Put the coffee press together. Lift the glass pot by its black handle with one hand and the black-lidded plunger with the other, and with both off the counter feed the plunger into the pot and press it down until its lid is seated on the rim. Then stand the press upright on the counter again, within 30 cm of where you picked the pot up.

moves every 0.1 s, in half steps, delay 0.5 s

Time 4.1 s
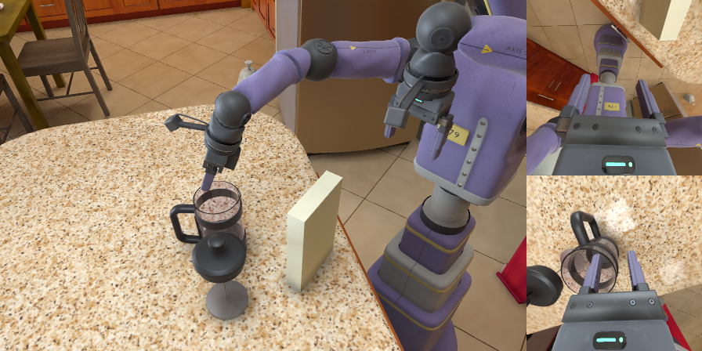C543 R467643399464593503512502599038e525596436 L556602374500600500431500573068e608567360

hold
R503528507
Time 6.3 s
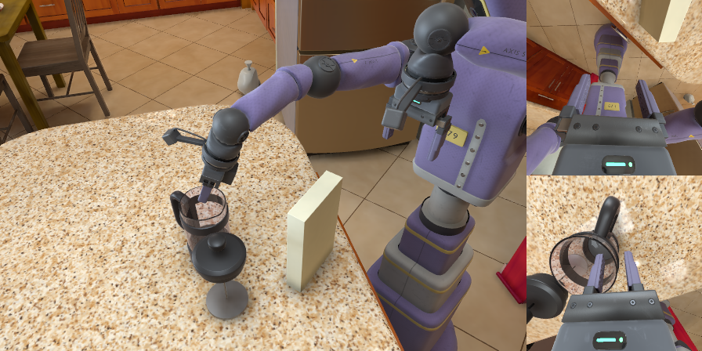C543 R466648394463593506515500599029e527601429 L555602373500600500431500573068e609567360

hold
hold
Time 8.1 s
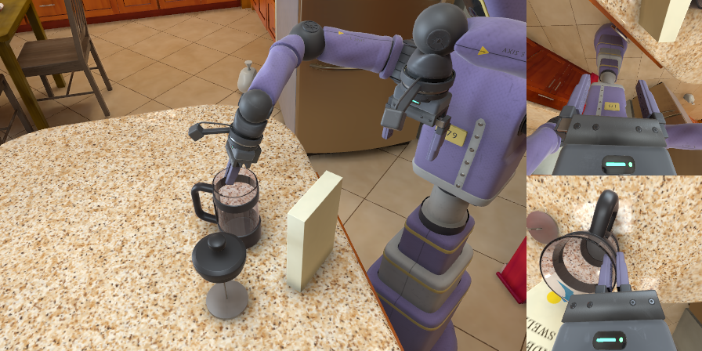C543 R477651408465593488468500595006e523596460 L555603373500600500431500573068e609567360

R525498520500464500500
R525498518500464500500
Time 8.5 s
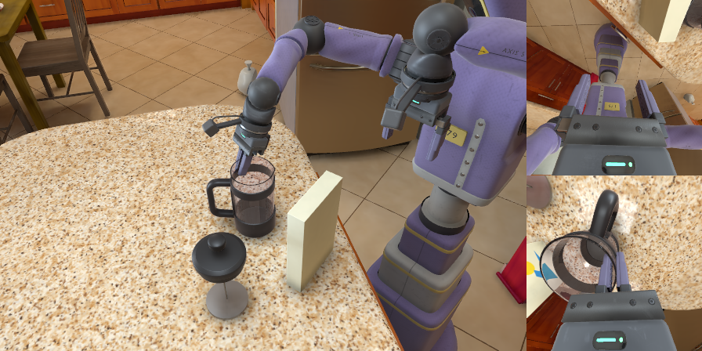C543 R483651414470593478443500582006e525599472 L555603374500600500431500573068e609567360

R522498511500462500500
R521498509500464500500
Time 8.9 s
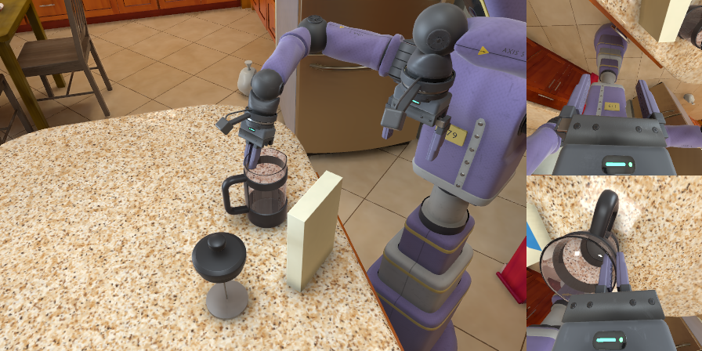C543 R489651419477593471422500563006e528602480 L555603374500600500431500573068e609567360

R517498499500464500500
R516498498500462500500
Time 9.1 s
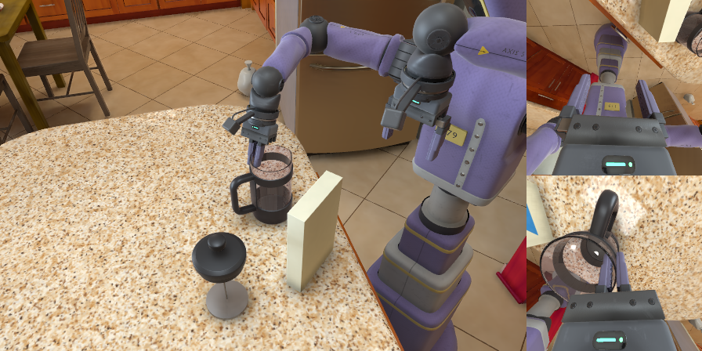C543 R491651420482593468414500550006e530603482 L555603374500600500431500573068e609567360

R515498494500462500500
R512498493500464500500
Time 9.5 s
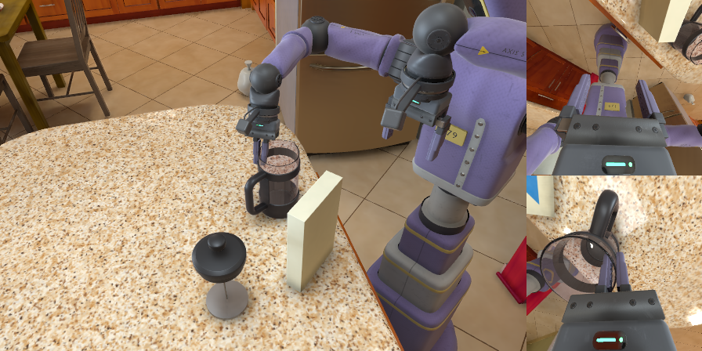C543 R494651421493593464402500521006e531604484 L555603374500600500431500573068e609567360

R511498489500462500500e486490471
R510498487500464500500e485494469
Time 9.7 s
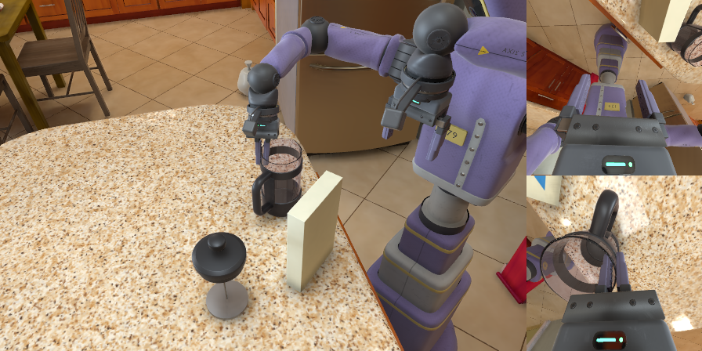C543 R495651420497593463400500510006e530604484 L555603374500600500431500573068e609567360

R510498487500464500500e488492470
R512498488500462500500
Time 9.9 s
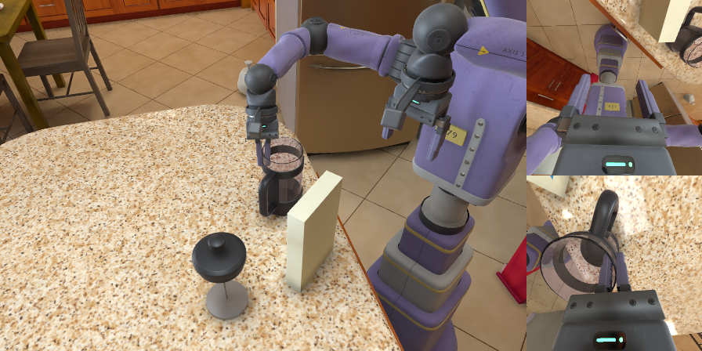C543 R496651420502593463400500496006e530604483 L555603374500600500431500573068e609567360

R513498490500462500500
R514498492499464498500
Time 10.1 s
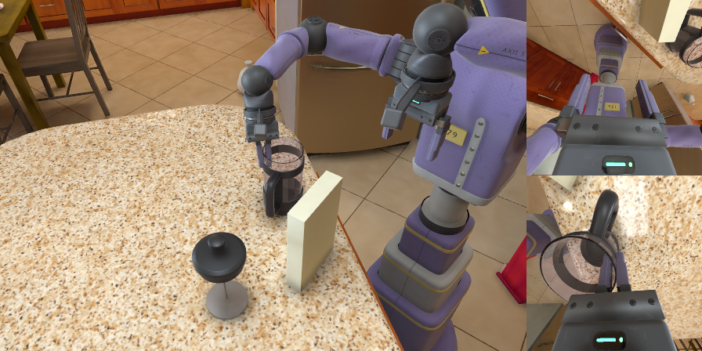C543 R497651418508593464402501481006e529603480 L555603374500600500431500573068e609567360

R516498491499464498500
R516498491500464500500
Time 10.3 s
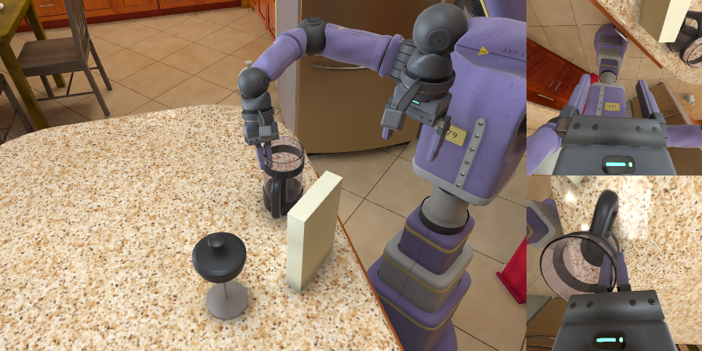C543 R498651417513593466406501467006e527602478 L555603374500600500431500573068e609567360

R516498491500464500500
R517498493499464498500
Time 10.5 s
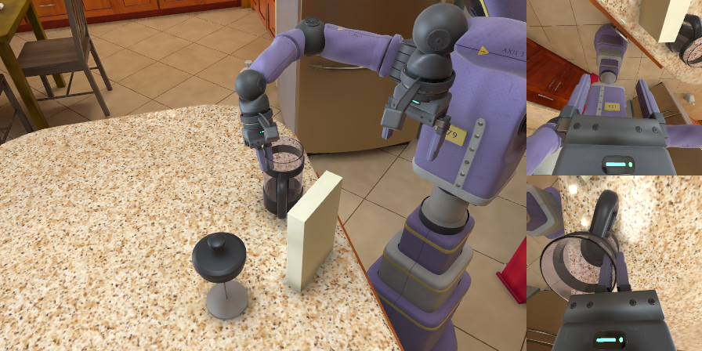C543 R499651415518593468412501453006e526601475 L555603373500600500431500573068e609567360

R517498493499462498500
R517498495500462500500
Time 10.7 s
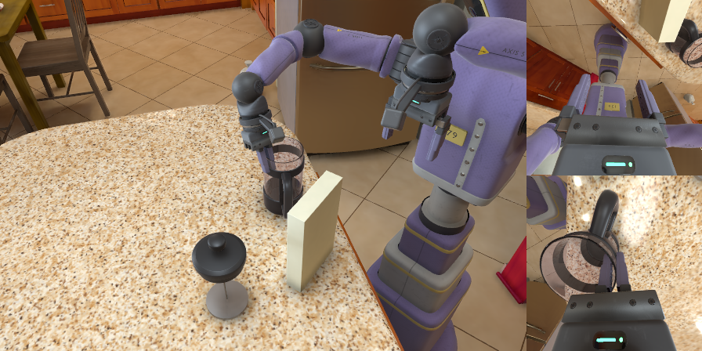C543 R500651415522593471419501441006e525601473 L555603374500600500431500573068e609567360

R518498497500464500500
R520498496499464498500e495496472
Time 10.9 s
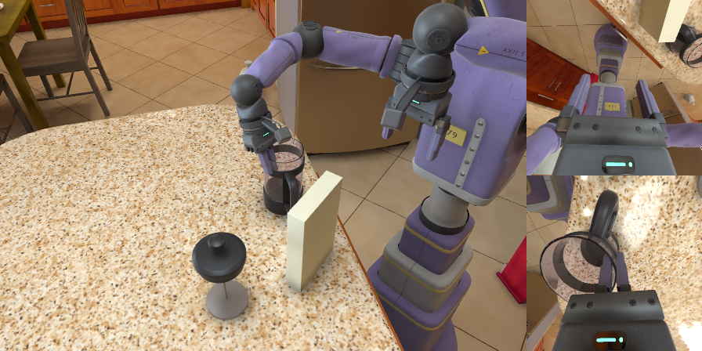C543 R501651414526593474428501431006e524601470 L555603374500600500431500573068e609567360

R519498499499464498500e494494470
R519498499499464498500
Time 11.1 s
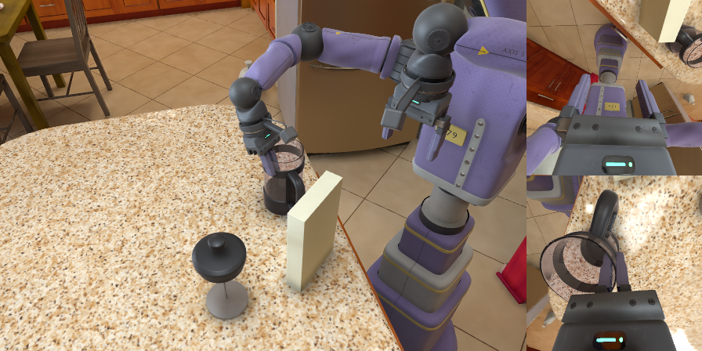C543 R502651413530593478439501421006e524601468 L555603373500600500431500573068e609567360

R519498499500464500500
R518498501500464500500
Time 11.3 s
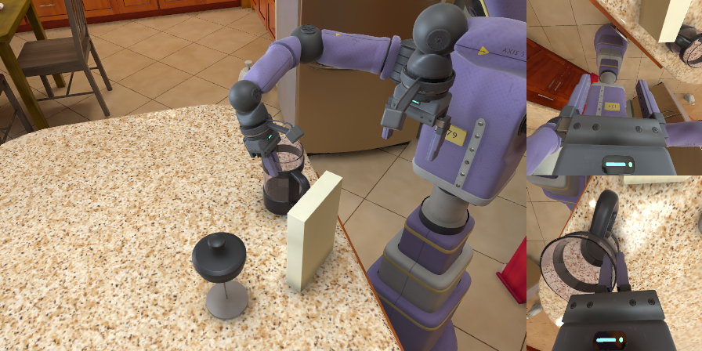C543 R503651412532593483451501413006e523601465 L555603373500600500431500573068e609567360

R517498504499466498500
R516498502501470497500
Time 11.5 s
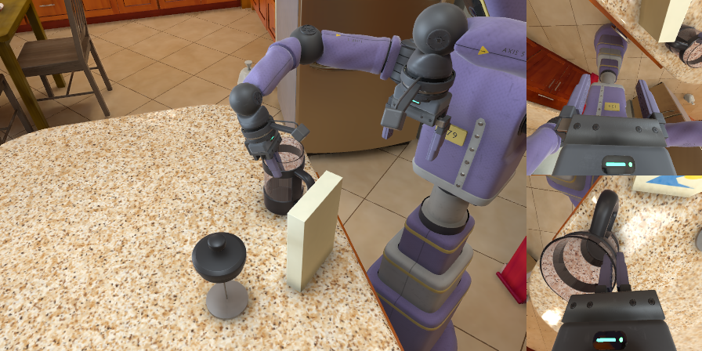C543 R505651412535593487464501407006e523600463 L555603374500600500431500573068e609567360

R513498501501478497500
R509498501500488500500
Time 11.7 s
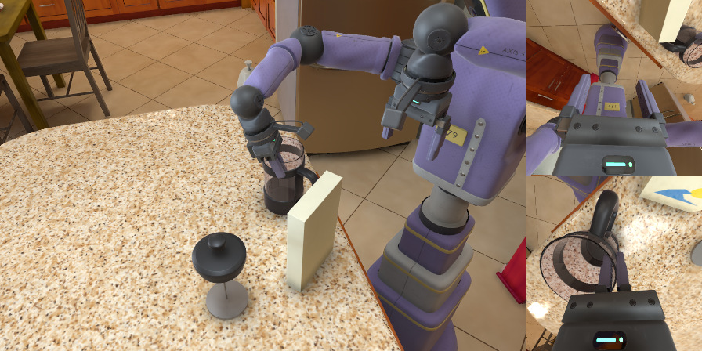C543 R507651412536593493478501403006e523600462 L555603374500600500431500573068e609567360

R507498501500494500500
hold
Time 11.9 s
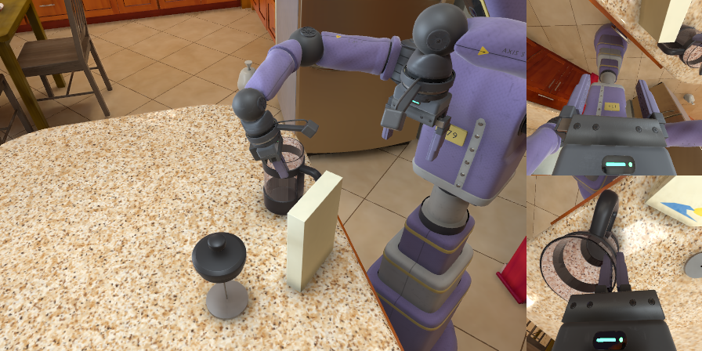C543 R508651412537593497492501400006e522600460 L555603373500600500431500573068e609567360

hold
R505498502500500500525 L503502503499502503470
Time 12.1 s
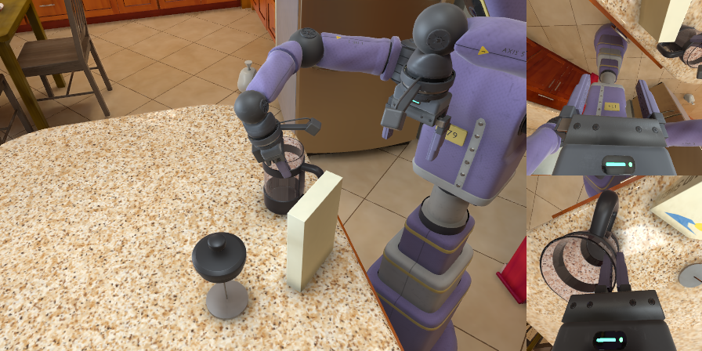C543 R509651412537593502502501400006e522600459 L555603374500600500431500573068e609567360

L501506508497506503500
L500512515495512504500
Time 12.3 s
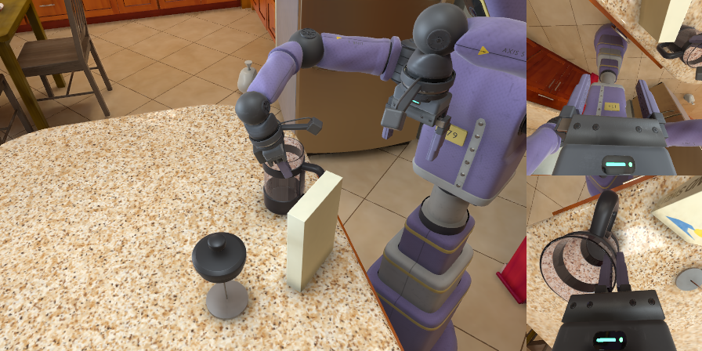C543 R510651412537593503506501400006e522600458 L555603374500600500431500573068e609567360

R503496501 L498518520494518507500
R499484498502506499500 L493522525495520509500
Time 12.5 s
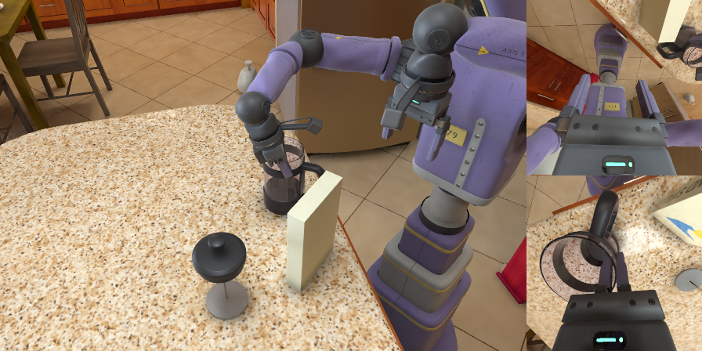C543 R510651412537593503507501400006e522600458 L555603374500600500431500573068e609567360

R493468499500512500500 L492524527494522511500
R484448498500520500500 L493524529494524511500
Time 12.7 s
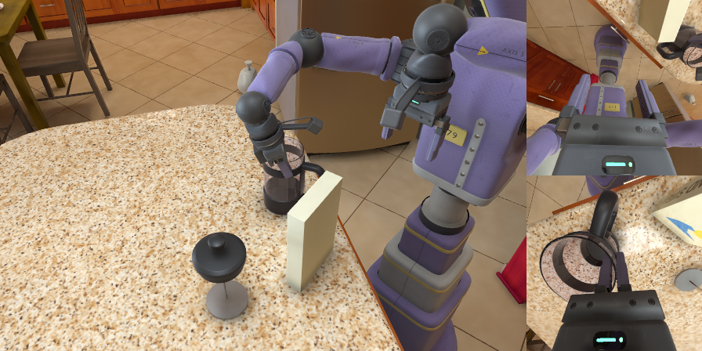C543 R510651412537593503507501400014e522600459 L555603374499600499432500574066e609567360

R479434496500528500500e504474483 L493524529494526511500
R479442487498534496500 L491524530495526513500
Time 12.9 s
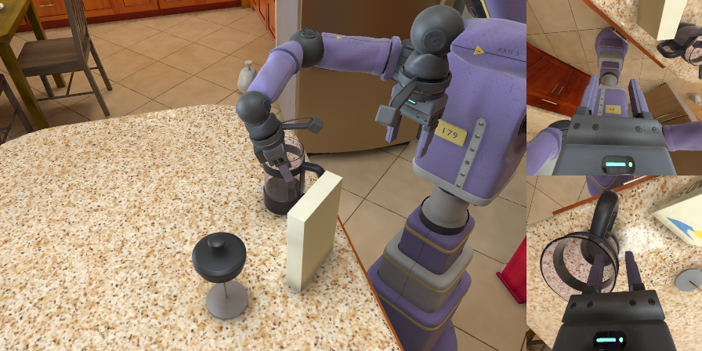C543 R510651412537593503507501400031e522600459 L554605376497600497437501577038e609567360

R483458481500536494524 L491524530496524512500
R486474476499534492500 L490524528496524512500
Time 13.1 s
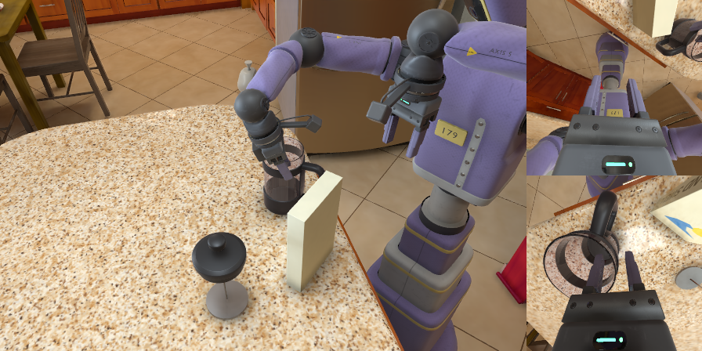C543 R509649412537593503504501400031e522600458 L553607379494600495443500582038e608567360

R486482471496534491500 L490524528496524512500e489502505
R487486469495534489500 L491524530496524512500
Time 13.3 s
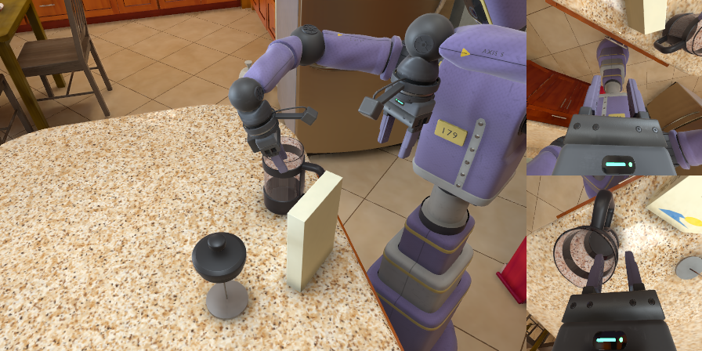C543 R506642412538593499495501400031e522598458 L551610382489599493451500587038e608567360

R490490470495534489500 L491524530497524514500
R491492467494534490500 L488524529499524513500
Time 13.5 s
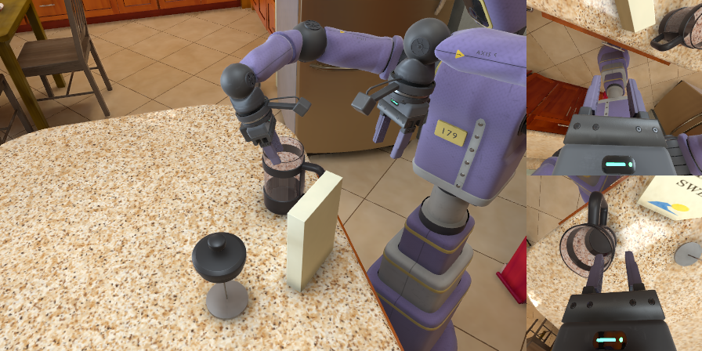C543 R504636410539592493481501402031e523595456 L550613385483598493460500592038e607568361

R490492465492532490500 L487524527499524513500
R489494468492532490500 L487522527499524513500
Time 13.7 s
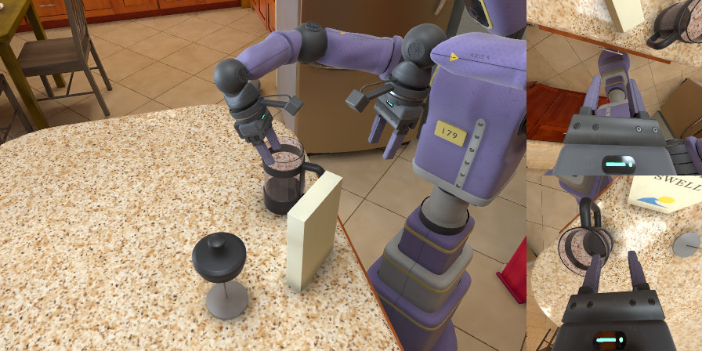C543 R501634407541591488469501405046e523595453 L548616389478597493469500595038e606569361

R489494468492534490500 L488524529499524513500
R491492467492534490500 L487524527501524513500
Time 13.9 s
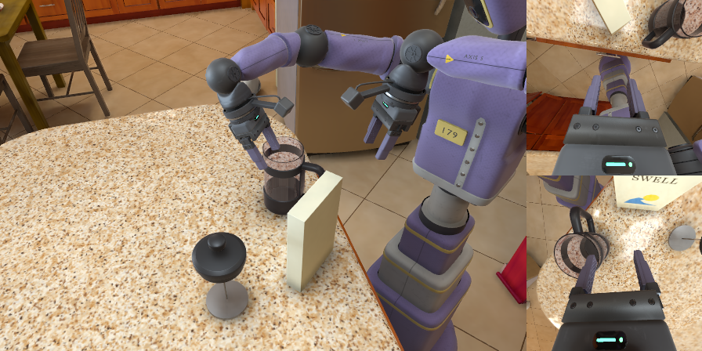C543 R499633403543588481456501410055e523595450 L547619392473596493478500597038e605568361

R491492467491534493500 L487524525501524513500
R489492468491534493500 L485526526502524514500
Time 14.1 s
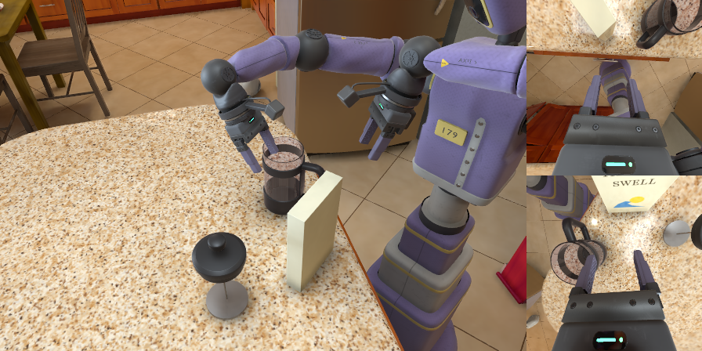C543 R498632400543586473445501416055e523596447 L545622395468595496487500599038e604569362

R489492468489534494500 L483526527502524514500
R489492468489532494500 L482528525503524512500
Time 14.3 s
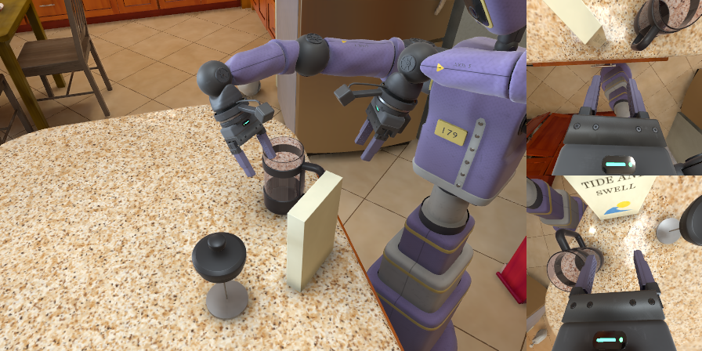C543 R495631396543583465435501424055e523597444 L543624398463593498496500600038e602570362

R487492469489532494500 L481530523503524512500
R489492468488534496500 L481530521503524514500e482528499
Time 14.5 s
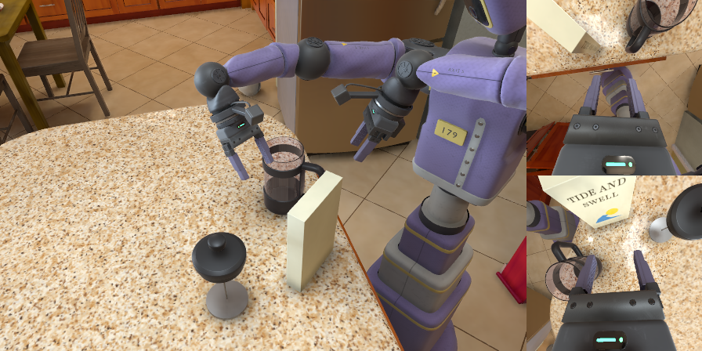C543 R493631392541580457426501433055e523598442 L541627401459591502505500600038e601572362

R489494468488534496500 L482530520505524513500
R487494469488534496500 L483526518505520511500
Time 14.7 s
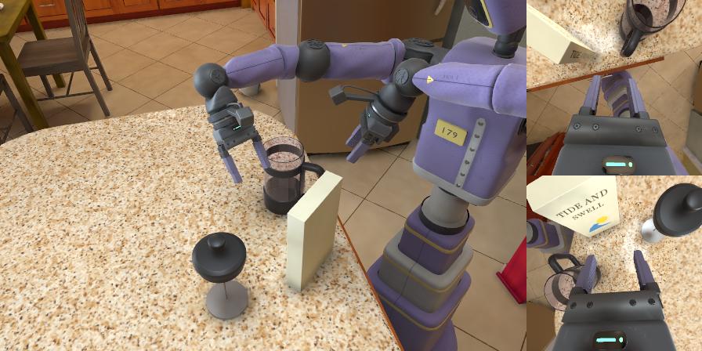C543 R491630388537578449418501443055e523598441 L539630404454589507515500599038e599574361

R488496466486534497500 L488524512503514507500
R488498466487534499500 L492516508502510506500
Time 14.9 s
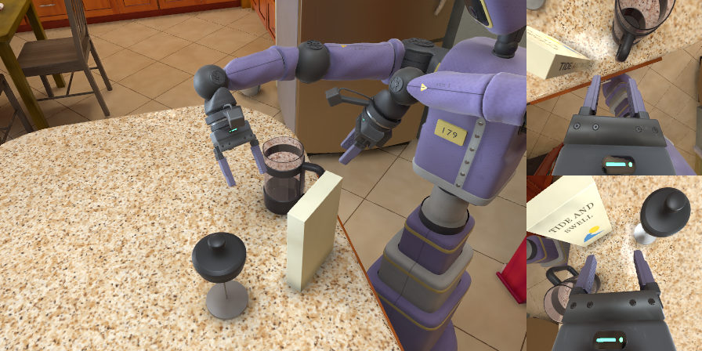C543 R489629384532574441411501454055e523599441 L536634407451587512524500597038e597577361

R486500467487534501500 L497508503502506504500
R488504466487534501500 L501504502
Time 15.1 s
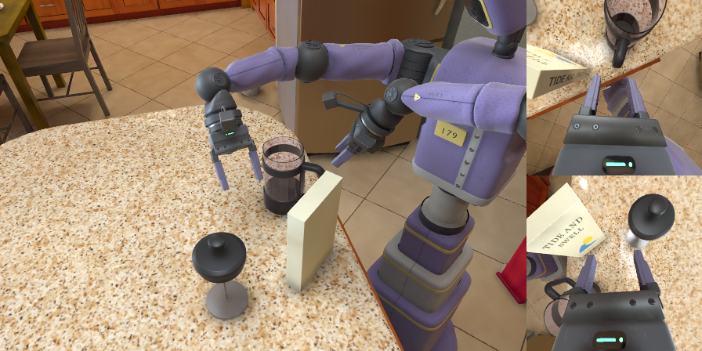C543 R487629380525571434406501466055e523599442 L534637409448584518533500594038e595579361

R490508465487532501500
R491510469488528503500
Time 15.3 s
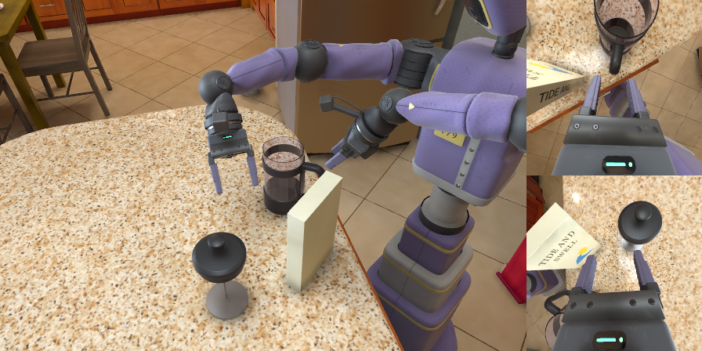C543 R484628376517567428402501478055e522600444 L531640411447582523539500592038e593583361

R496512474490522502500
R499508481494516502500
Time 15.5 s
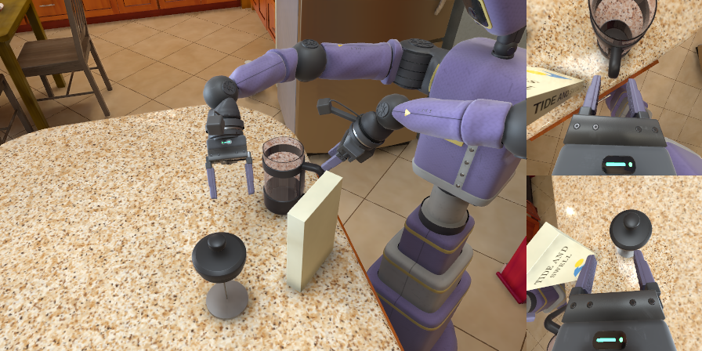C543 R482628372508564423400501491055e522601446 L530642411446581525543500590038e592585361

R502504488496510502500
R505500496498504501500
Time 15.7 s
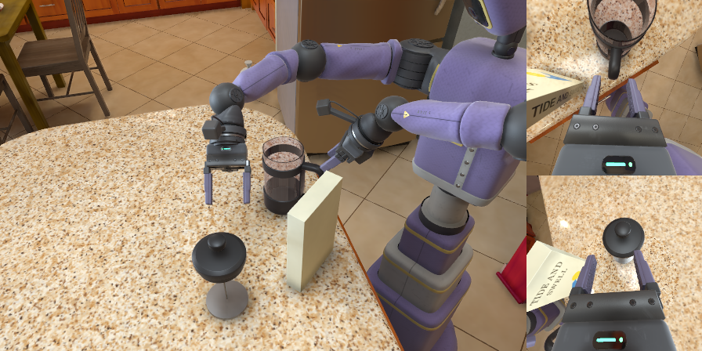C543 R480629368498560420400501504055e522601447 L530643412446580526543500590038e592586361

hold
hold
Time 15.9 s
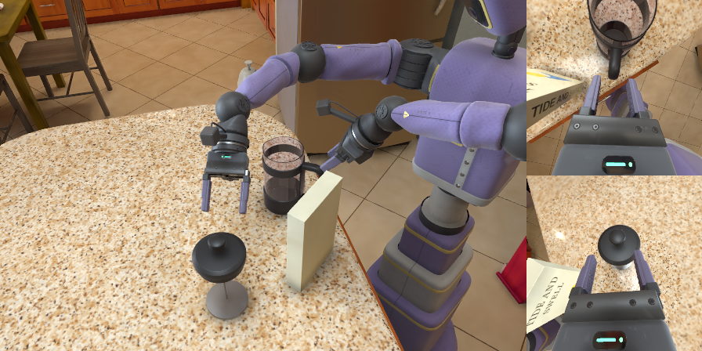C543 R479630365489556418401501514055e522602447 L530643412446580526543500590038e592586361

hold
L506498500
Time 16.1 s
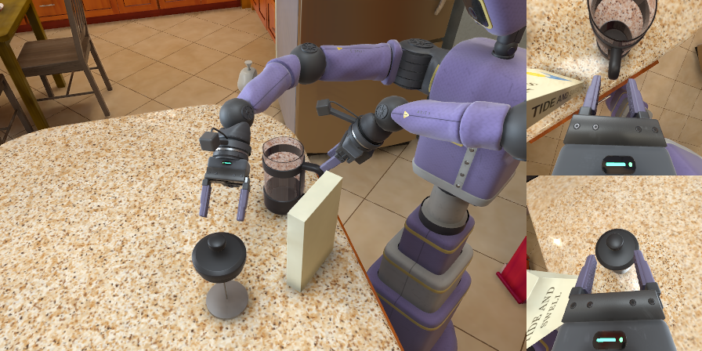C543 R478631363485555418402501519055e522602446 L530643412446580526543500590038e592586361

L509498501
hold
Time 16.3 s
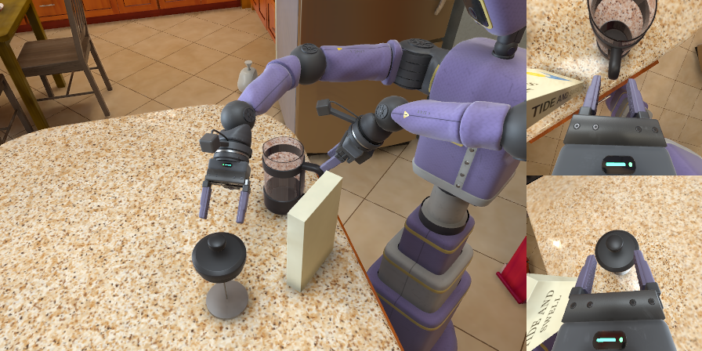C543 R478632362484554418402501520055e522603446 L530643412446580526543500590038e592586361

hold
R504504494 L495510504
R502512484501502502500 L487524510
R499520472 L476542514
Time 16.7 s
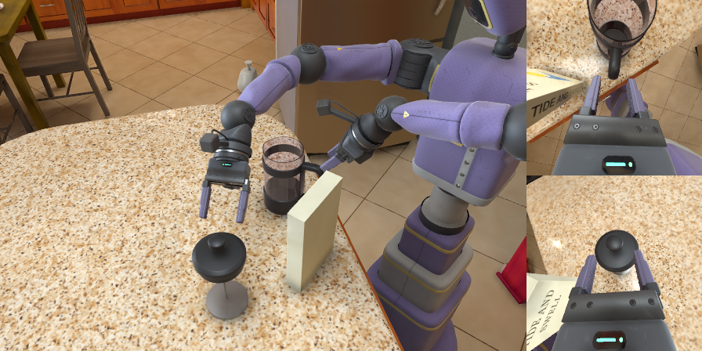C543 R478632362484554418402501520055e522603446 L530642412446580526543500590038e592585361

R498522464 L468554517
R498522464 L468554517
